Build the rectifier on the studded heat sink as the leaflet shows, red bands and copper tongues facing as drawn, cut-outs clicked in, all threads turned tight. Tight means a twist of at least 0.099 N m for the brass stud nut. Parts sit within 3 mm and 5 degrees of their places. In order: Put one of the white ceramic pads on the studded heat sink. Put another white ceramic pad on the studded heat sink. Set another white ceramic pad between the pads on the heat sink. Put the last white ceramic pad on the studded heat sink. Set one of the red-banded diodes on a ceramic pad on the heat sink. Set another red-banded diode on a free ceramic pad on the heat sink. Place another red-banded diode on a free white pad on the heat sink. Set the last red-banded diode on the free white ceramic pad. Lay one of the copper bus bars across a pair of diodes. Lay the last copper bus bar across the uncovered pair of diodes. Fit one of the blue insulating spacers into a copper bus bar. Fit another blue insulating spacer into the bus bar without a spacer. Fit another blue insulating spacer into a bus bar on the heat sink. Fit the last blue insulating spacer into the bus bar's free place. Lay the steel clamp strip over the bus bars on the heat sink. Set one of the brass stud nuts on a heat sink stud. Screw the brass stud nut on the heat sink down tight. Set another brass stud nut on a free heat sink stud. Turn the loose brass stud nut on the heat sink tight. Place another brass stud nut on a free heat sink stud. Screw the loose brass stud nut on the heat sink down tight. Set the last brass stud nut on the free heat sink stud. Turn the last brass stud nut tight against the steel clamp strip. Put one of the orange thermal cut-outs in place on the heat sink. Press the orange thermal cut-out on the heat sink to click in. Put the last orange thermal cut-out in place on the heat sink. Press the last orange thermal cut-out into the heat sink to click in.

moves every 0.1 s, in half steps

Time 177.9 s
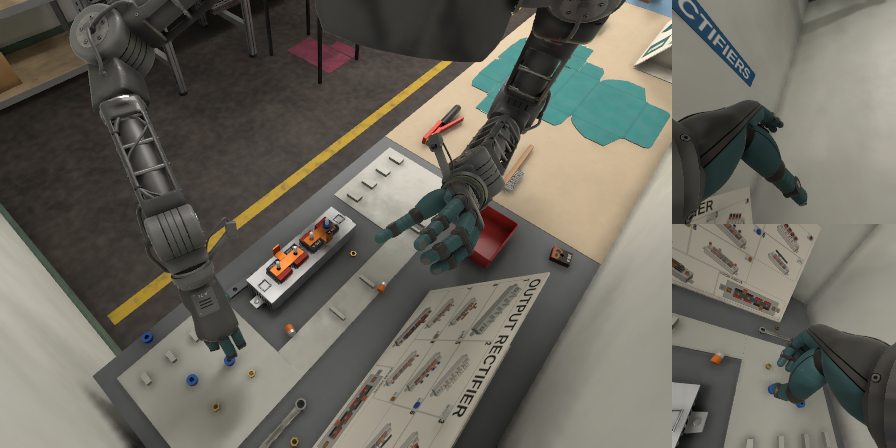C554 R454682317501600501543500410027t515527624i524569625m506569625r490540565e405599415 L521604320418515445472574561096t515512623i521394624m504394625r487393622e600640433

R474554458498524502500t500498500i500501500m500500501r500500501
R489554482498516502500t500498500i500501500
R497540496498508500500e515516491
R500526500500504500500t500499501
R500514498
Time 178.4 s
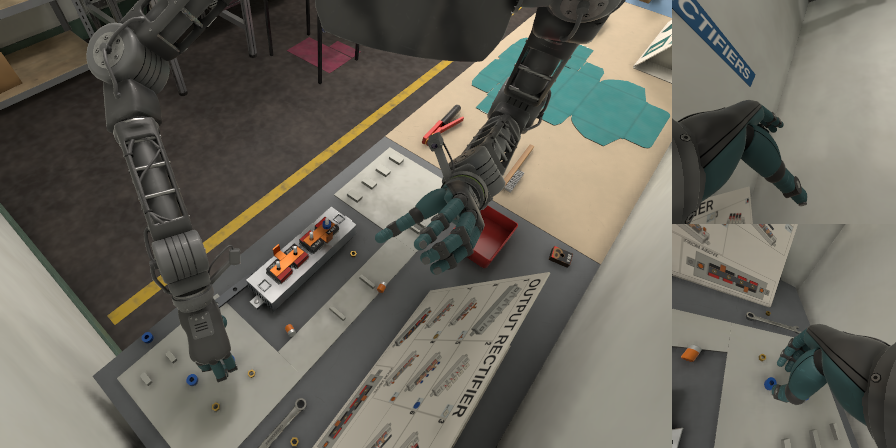C554 R452692313500600500533500405029t515525624i524569625m506569626r490540566e411605411 L521604320418515445472574561096t515512623i521394624m504394625r487393622e600640433

R500512500
R500508502
hold
hold
hold
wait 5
